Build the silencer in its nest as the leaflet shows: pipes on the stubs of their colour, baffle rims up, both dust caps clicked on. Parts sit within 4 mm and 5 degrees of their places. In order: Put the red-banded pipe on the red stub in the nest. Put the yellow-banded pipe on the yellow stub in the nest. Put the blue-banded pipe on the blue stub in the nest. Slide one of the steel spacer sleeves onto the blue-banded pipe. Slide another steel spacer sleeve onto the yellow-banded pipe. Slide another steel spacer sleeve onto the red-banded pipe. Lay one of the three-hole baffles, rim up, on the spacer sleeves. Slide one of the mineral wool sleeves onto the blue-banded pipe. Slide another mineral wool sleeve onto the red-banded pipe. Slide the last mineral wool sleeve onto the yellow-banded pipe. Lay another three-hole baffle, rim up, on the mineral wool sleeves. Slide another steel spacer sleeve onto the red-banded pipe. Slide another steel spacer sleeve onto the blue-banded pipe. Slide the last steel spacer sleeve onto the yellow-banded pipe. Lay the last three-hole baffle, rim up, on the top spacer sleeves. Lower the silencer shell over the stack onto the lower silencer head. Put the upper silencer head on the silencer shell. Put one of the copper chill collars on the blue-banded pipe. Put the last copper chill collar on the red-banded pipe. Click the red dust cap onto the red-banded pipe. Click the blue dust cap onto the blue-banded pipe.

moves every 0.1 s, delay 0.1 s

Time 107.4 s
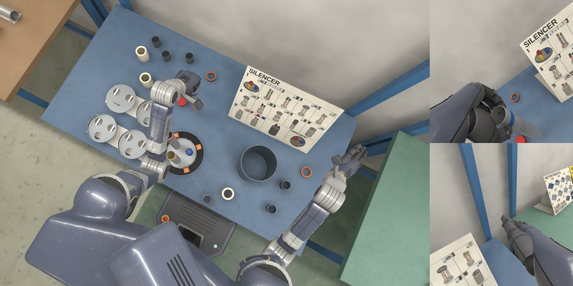C580 R605730285492576564599500512029t555604574i526641600m504654602r483645597l460623585e555742195 L478742345502600500454500411028t516473624i521430625m504431625r487436621l473434609e445742270

L498498497
R499499499
hold
Lt501476492 B499499500
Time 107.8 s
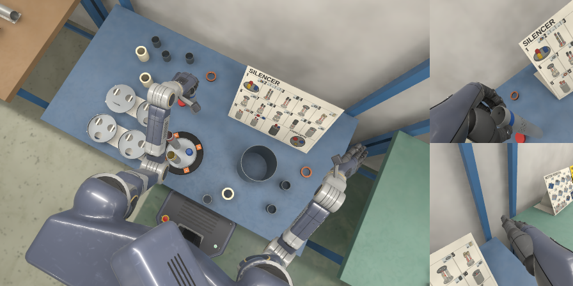C580 R606730286492576564599500512029t555604574i526641600m504654602r483645597l460623585e555742195 L477741343501600499454500411028t516473624i521430625m504431625r487436621l473434609e444743269

B493494500
B482485501
R500499495500500500500 B470476501
B462470501
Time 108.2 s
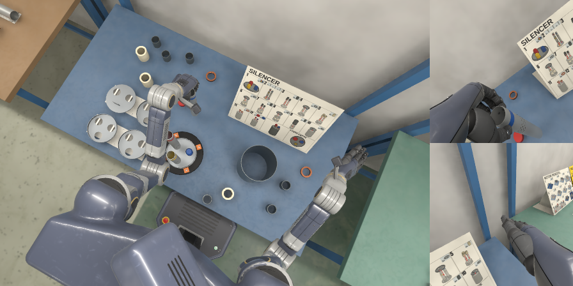C580 R606730283492577564599500512029t555604574i526641600m504654602r483645597l460623585e556742191 L477742340502600498454499411028t515473624i521430625m504431625r487436621l473434609e445743264

R502498492 B459467501
B461469501
B468475501
B480484501
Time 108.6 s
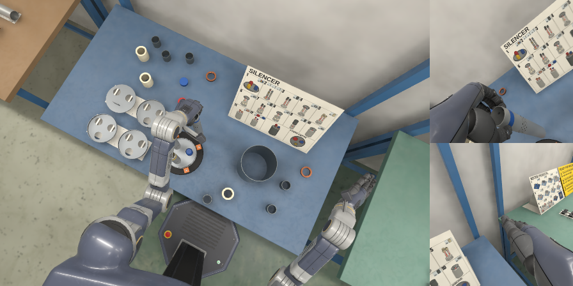C580 R611729258492576564599500512029t555604574i526641600m504654602r483645597l460623585e561742169 L482740315501600500454500411028t515473624i521430625m504431625r487436621l473434609e449743242

B492493501
hold
hold
Lm501509496
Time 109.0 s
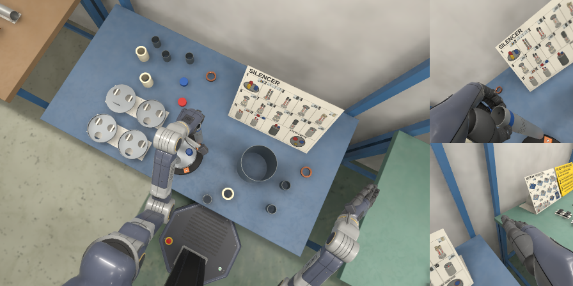C580 R612730253492576564599500513029t555604574i526641600m504654602r483645597l460623585e562742163 L482741310501600499455500411028t515473624i521430625m504431625r487436621l473434609e451743236

hold
hold
hold
hold
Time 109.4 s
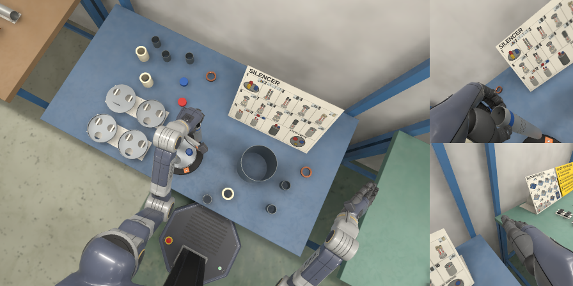C580 R612730253492576564599500513029t555604574i526641600m504654602r483645597l460623585e562742163 L482741310501600499455500411028t515473624i521430625m504431625r487436621l473434609e451743236

hold
hold
L494492493
L488485486
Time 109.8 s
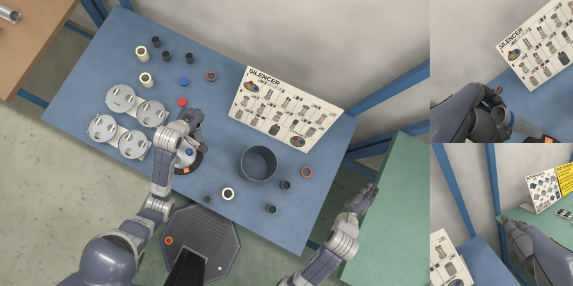C580 R612730254492577564599500513029t555604574i526641600m504654602r483645597l460623585e562742163 L483741311501600499455500411028t515473624i521430625m504431625r487436621l473434609e451743236

L483484478
L479487473
L479494473
L482501476
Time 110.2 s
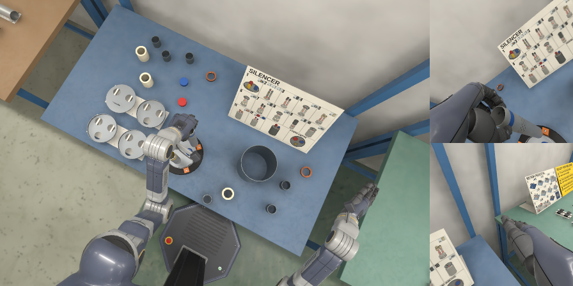C580 R612730253492576564599500513029t555604574i526641600m504654602r483645597l460623585e562742163 L476735302502600500455500411028t515473624i521430625m504431625r487436621l473434609e449744233

L489507485
L496510494
L499507498
hold
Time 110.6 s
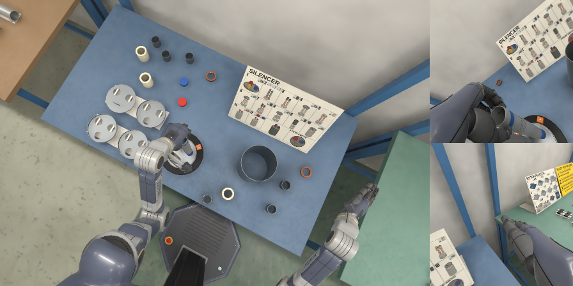C580 R612730253492576564599500513029t555604574i526641600m504654602r483645597l460623585e562742163 L471738295502600499455500411028t515473624i521430625m504431624r487436621l473434609e446746226

hold
hold
L500501497502500500500
L500504496504500501500
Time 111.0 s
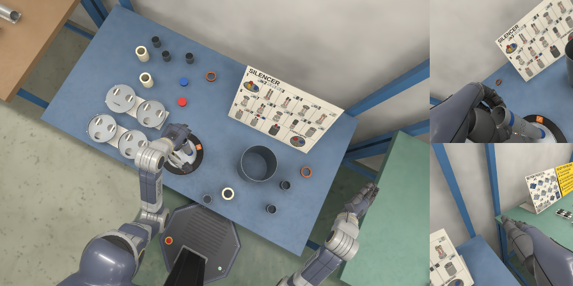C580 R612730253492576564599500513029t555604574i526641600m504654602r483645597l460623585e562742163 L471739295501600499455500411028t515473624i521430625m504431624r487436621l473434609e446746225

hold
L499499498
hold
hold
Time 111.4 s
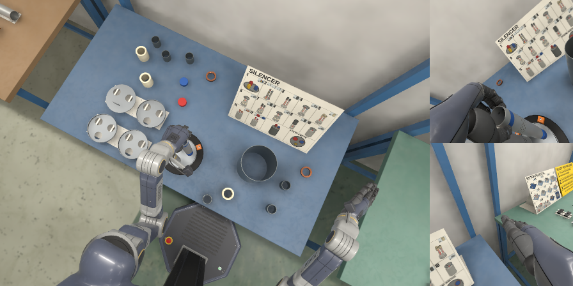C580 R612730253492576564599500513029t555604574i526641600m504654602r483645597l460623585e562742163 L471740295501600503455503411028t515473624i521430625m504431625r487436621l473434609e445747222

L499499500499500499500
hold
L499499499499500499500
hold
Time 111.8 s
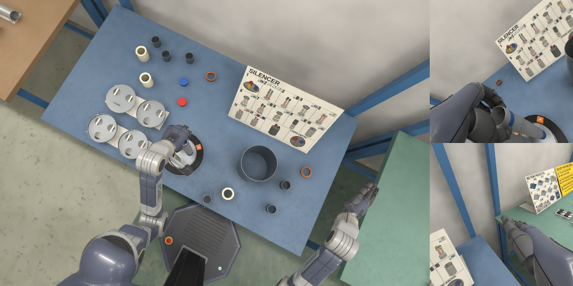C580 R612730253492576564599500513029t555604574i526641600m504654602r483645597l460623585e562742163 L471741295501600501455502411028t515473624i521430625m504431625r487436621l473434609e445747222

hold
hold
L499499499499500500500
L499502499
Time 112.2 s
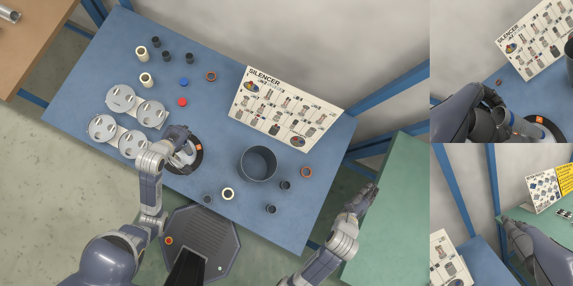C580 R612730253492576564599500513029t555604574i526641600m504654602r483645597l460623585e562742163 L471741295502600501455501411028t515473624i521430625m504431625r487436621l473434609e445747222

L499507499
L500512499
L500516499
L499516499
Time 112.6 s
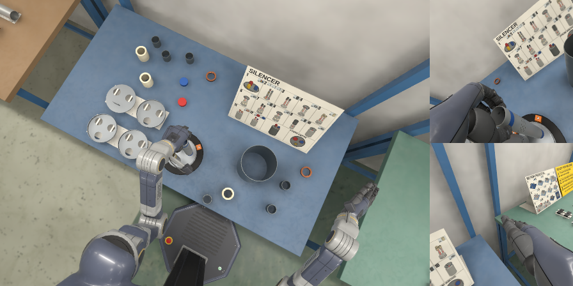C580 R612730253492576564599500513029t555604574i526641600m504654602r483645597l460623585e562742163 L471744295502600500455500411028t515473624i521430625m504431624r487436621l473434609e444747220

L499514499
L499510499
L500506499
L500503499
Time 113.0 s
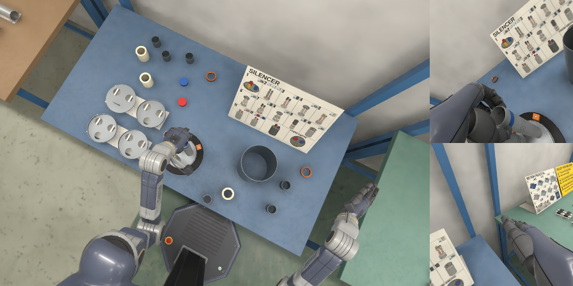C580 R612730253492576564599500513029t555604574i526641600m504654602r483645597l460623585e562742163 L471751295502600500455500411028t515473624i521430625m504431624r487436621l473434609e442748214

L499500499
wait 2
L499500499t502482495i500513497m500507498
Lt500494498i500504499m500502499
Lt500501500i500499500m500499500r500499500l500499500
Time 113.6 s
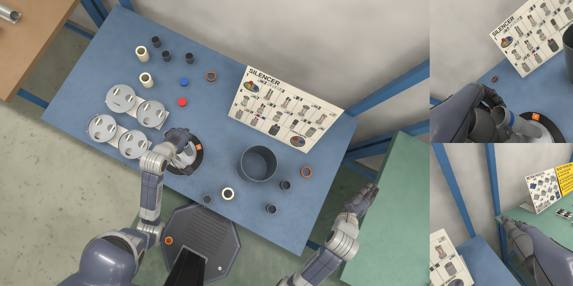C580 R612730253492576564599500513029t555604574i526642600m504654602r483645597l460623585e562742163 L471752295502600500455501411028t515474624i521430625m504431625r487436621l473434609e442748213

Lt500502500i499498500m500498500r500497500l500497500
Lt500503500i500497500m500497500r500496500l500496500
Lt500503500i500496500m500496500r500495500l500495500
Lt500509500i500492500m500492500r500488500l500488500
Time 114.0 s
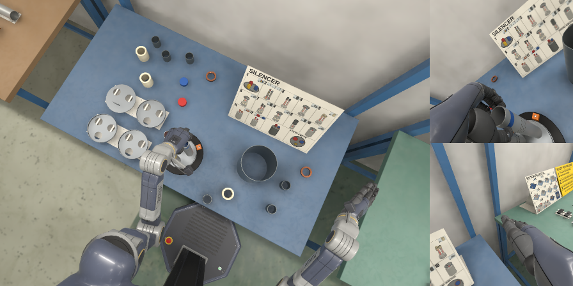C580 R612730253492576564599500513029t555604574i526642600m504654602r483645597l460623585e562742163 L471752295502600500455501411035t515477624i521427625m504428625r487433621l473431609e442748213

Li500495500m500494500r500489500
Ll500492500
Lm500499501
hold
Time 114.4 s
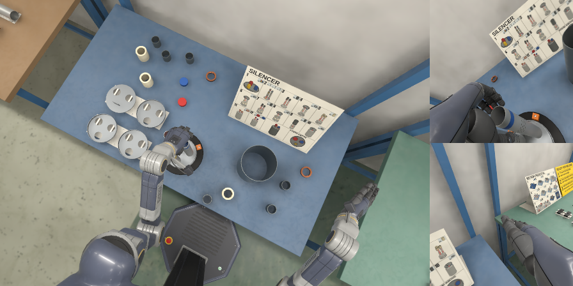C580 R612730253492576564599500513029t555604574i526642599m504654602r483645597l460623585e562742163 L471752295502600500455501411049t515485624i521421625m504421625r487421621l473419609e442748213

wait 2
Rt504498501i500501499m500498502
Rt519481511i496493507m499481514r500491509l500498502
Rt522452530i492479517m499429521r502452523l501483513
Rt500425543i491471520m501399489r506409505l510441516
Rt456411539i493472516m503418460r507411464l518421485
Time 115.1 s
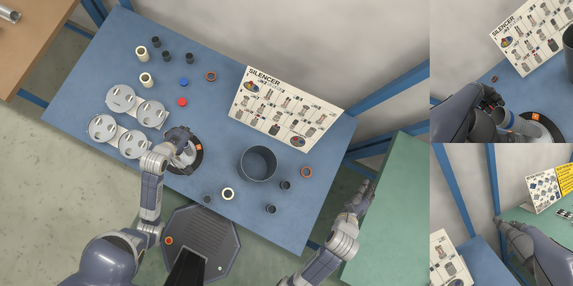C580 R612730253492576564599500513029t573586586i522634607m503626620r483629611l460618590e562742163 L471752295502600500455501411049t515485624i521421625m504421626r487421621l473419609e442748213

Rt441430521m502463457r505448447l514440462
Rt459460504m501492479l511478463
Rt482481497m500498493l505498484
Rt492493498m500500495r500500497l502500494
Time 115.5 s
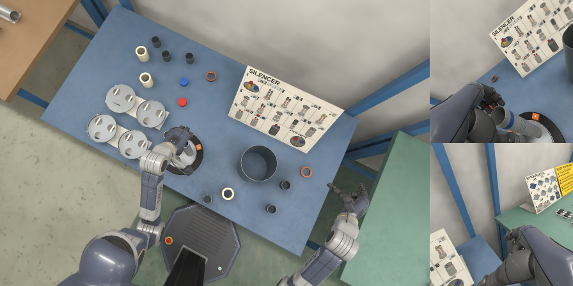C580 R612730253492576564599500513065t524495625i515606623m506544579r490541570l477539566e562742163 L471752295502600500455501411049t515485624i521421625m504421626r487421621l473419609e442748213

Rt494502500i500496501
R496508498500497500500t496511501i500483502 L498491499
R493521497501493500500t499512501i500482502l500500499 L496479500
R489533497502490501500t500512500i500487501 L493469502500498498500
